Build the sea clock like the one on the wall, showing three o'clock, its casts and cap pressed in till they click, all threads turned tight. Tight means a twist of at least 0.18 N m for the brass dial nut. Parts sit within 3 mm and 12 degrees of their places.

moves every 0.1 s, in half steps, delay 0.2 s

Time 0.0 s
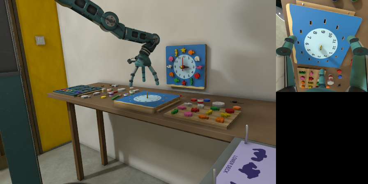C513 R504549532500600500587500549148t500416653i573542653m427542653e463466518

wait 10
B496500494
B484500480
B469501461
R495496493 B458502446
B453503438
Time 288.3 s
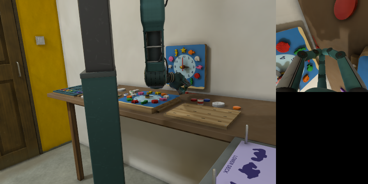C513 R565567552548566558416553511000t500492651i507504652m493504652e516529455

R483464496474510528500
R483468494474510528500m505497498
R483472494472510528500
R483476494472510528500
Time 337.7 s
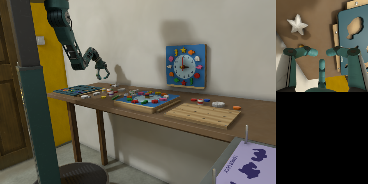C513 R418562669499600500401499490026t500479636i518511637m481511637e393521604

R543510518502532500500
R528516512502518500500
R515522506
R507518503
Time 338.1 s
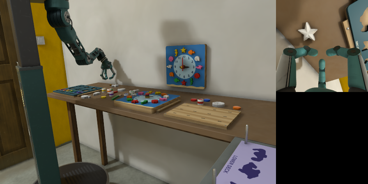C513 R429564673499600500401499516026t500479636i518511637m481511637e398513612

R502508502500500498500
R502502502
hold
R500500500
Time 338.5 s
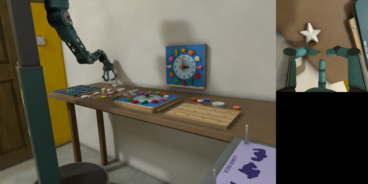C513 R431567674500600500402500518026t500479636i518511637m481511637e399512613

hold
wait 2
R500512514500490500500
R500526530500482500500
R502536538500478500500
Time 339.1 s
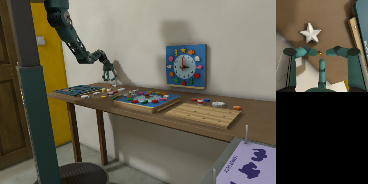C513 R431568674500600500402500518026t500479636i518511637m481511637e399512613

R501538536500478500500
R500534524500484500500
R500526510
R500516500
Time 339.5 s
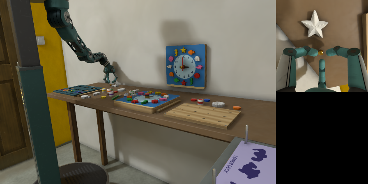C513 R431574681500600499400500504026t500479636i518511637m481511637e400506618

hold
hold
Rt500502500i497498500m502499500
Rt500505500i495497500m504497500
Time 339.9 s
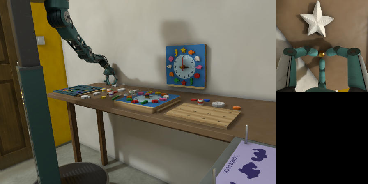C513 R431578682500600500400500501026t500479636i518511637m481511637e400504620

hold
Rt500504500i495497500m504497500
Rt500504500i495497500m504497500
Rt500504500i495497500m504497500
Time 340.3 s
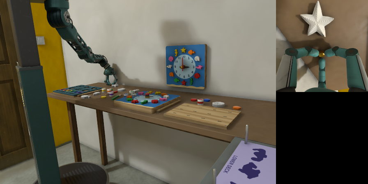C513 R431578682500600500400500501019t500483636i515508637m484509637e400504620

Rt500504500i499499499m505497500
Rt500500499i498499498m502499499
Rt500502497i495497495m504498496
Ri495497496
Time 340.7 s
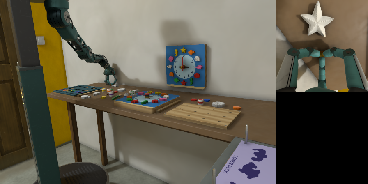C513 R431578682500600500400500501011t500486637i511507638m488507637e400504620

R500500500i496497497
R500492500
R500480500
R500468500
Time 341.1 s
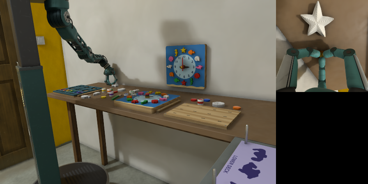C513 R431578682500600500400500501011t500485636i511506636m488507636e400504620

R500454500
R501430496
R506412489
R519424463500504502500
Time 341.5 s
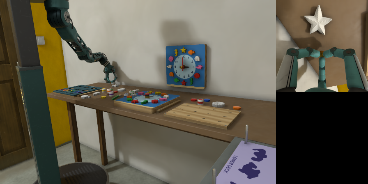C513 R431572682500600500400500501011t500485636i511506636m488507636e400506619

R533450434500506502500t500504498i495496497m505497497
R544476413498508500500i494496496m505497496
R550490402498508500500i494496496
R551500397498508500500t500504497i494496495
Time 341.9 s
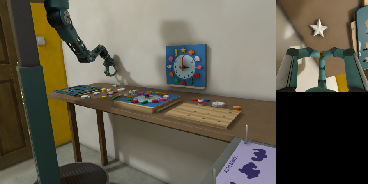C513 R435557675500600501400500504011t500485636i511506636m488507636e401512613

R551500397500508500500i494496496m506496496
R551500397500508500500i494496496
R551500397498508500500
R551500397498508498500
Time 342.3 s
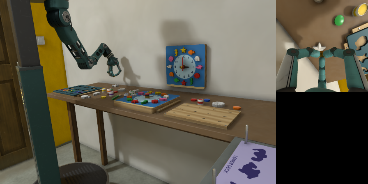C513 R445556655500600501400500509011t500485636i511506636m488507636e404522599

R550500400500508498500t500504498i495496496m505497496
R549500398500508500500i494496496
R551500397498508500500i495496496
R552500399498508500500t500503498i496496497m504497497
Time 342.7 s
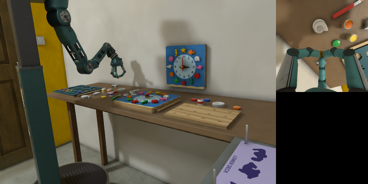C513 R456556633500600501401500515011t500485636i511506636m488507636e407528586

R551500397498508500500i496496497m504497497
R549500398500508500500i496496497m503497497
R551500397500508498500i496496497
R552500399498508498500i496496497
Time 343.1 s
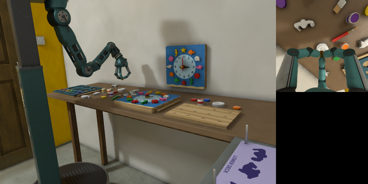C513 R466555612499600500402499521011t500485636i511506636m488507636e409531576

R552500399498508500500i496496497
R551498397500508500500i496496497
R551498397500508498500i496496497
R550498400498508498500i496496497m503497497
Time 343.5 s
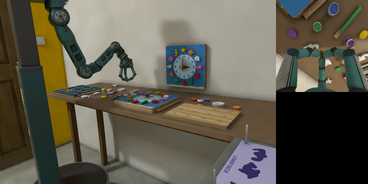C513 R477556590499600500404499526011t500485636i511506636m488507636e411532568

R550500400498508498500i496496497m503497497
R549500398500508500500i496496497m503497497
R551500397500508500500i496496497m503497497
R551498397500508498500i496496497m503497497
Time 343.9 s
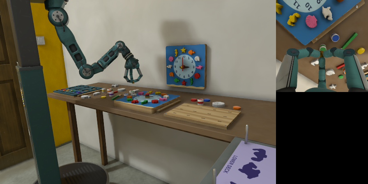C513 R487555569500600500405500532011t500485636i511506636m488507636e416531561

R550498400498508498500i496496497m504497497
R550498400498508498500t500504497i495495496m504497496
R548500402500508500500i495495496m505496496
R540502417500508500500i494495496m505496496
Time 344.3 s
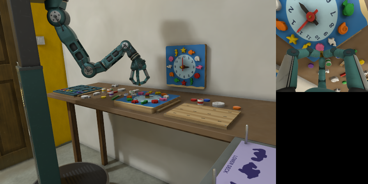C513 R498555548500600500407499537011t500485636i511506636m488507636e424529554

R531506439i494495496m505496496
R519514463498502498500i494495496m505496496
R509520482t500503498i496496497m503497497
R503516493i496496497
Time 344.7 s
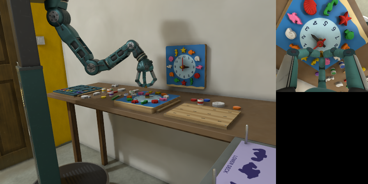C513 R507556530499600501409499542011t500485636i511506637m488507636e431524547

R502508498i496496497
Ri496496497m503497498
R500502500i496496497m503497498
Ri496496497m503497498
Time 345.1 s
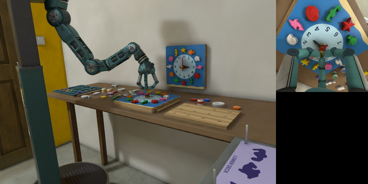C513 R508559528500600500409500542011t500485636i511506637m488507636e431524546

Ri496496497
Ri496496497
Ri496496497
R496502503i496496497
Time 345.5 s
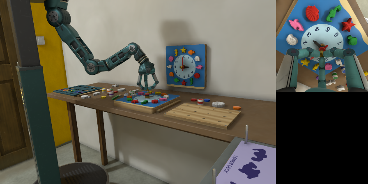C513 R508559528500600500409500542011t500485636i511506637m488507636e431524546

R495508505i497496497
R493514505i497496497
R496514503i497496497
R498512500i497496497m503497498
R500506500i497496497m503497498
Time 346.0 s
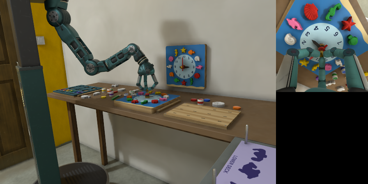C513 R507561528500600500409500542011t500485636i511506637m488507636e430525546

Ri497496497m503497497
Ri497496497m503497497
Ri497496497m503497497
Ri497496497m503497498
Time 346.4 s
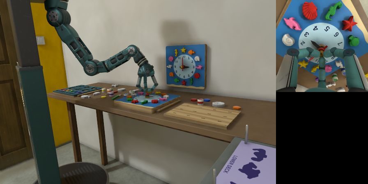C513 R507562528500600500409500542011t500485636i511506637m488507636e429525547

Rt500505497i495494496m505496496
Rt500510493i488490489m512492490
Rt500515489i481486482m518488483
Rt500516487i480486480m519487481
R500502500i480486480m520487481
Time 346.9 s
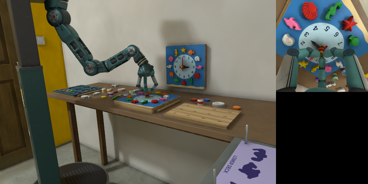C513 R507562528500600500409500542010t500485636i511506637m488507636e429525547

R500510500i480486480m520487481
R498518500i480486480m520487481
R498526500t500517486i479485478m521487479
R498532500t500519484i477484475m523485476
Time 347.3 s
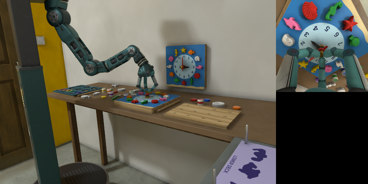C513 R507563528500600500409500542010t500485636i511506637m488507636e429525547

R498526500t500521483i473485471m526485473
R498514500t500522482i472484469m527484471
R498506502
R498500502
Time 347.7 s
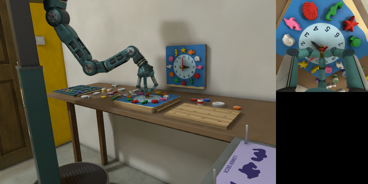C513 R507563528502600499409502542011t500485635i511506636m488507635e429525547

R498498500
R498496500
Rt500521482i474485471m526485472
Ri473485470m526485471
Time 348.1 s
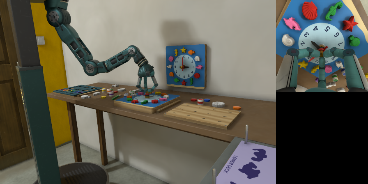C513 R507563528500600500409500542010t500486636i511506637m488507636e429525547

Rt500522480i472484468m527485469
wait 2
R498498500
R498500500t500517486i477487477m522487478
Rt500506496i491495494m509495494
Rt500499500i500500501m500500501
R498502500t500498500i501501500m499501500
Rt500498500i502501500m498501500
Rt500497500i503502500m497502500
Rt500494500i507504500m495503500
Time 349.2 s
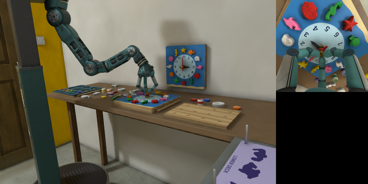C513 R507563528500600500409500542011t500484636i511506637m488507637e429525547

Rt500494500
Rt500497500
hold
R500496500t500499501i502501500m497502500
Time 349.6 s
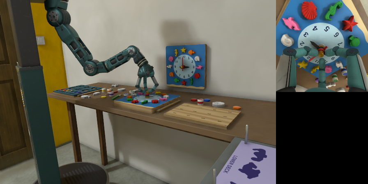C513 R507563528500600500409500542023t500478636i517510637m484510637e429525547

R500480500t500494500i506504500m493504500
R498458502t500493500m493504500
R490430503500502500500t500495500
R481412505
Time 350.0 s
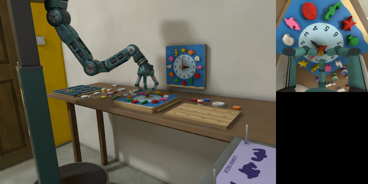C513 R507560528500600500409500542032t500475637i521512637m479512637e429525546

R469406507500502500500
R461412508
R465432507
R477456506500502502500
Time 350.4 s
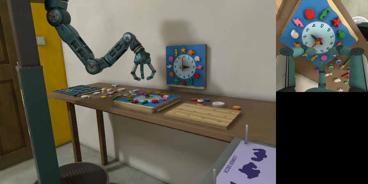C513 R502543529501600500410501543039t500472637i524514637m476514637e432523546

R488478504
R496490501
hold
hold
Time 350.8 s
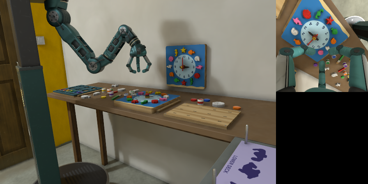C513 R498535530500600500410500544040t500472637i524514637m476514637e434522546

hold
hold
hold
hold
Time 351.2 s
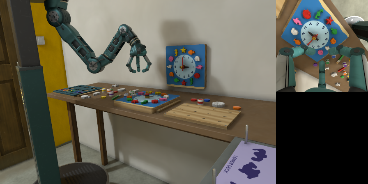C513 R498534530500600500410500544040t500472637i524514637m476514637e435522546

hold
hold
hold
hold
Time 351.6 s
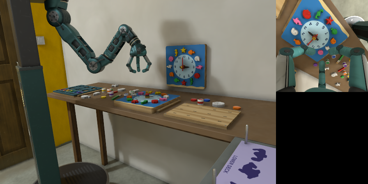C513 R498534530500600500410500544040t500472637i524514637m476514637e435522546

done
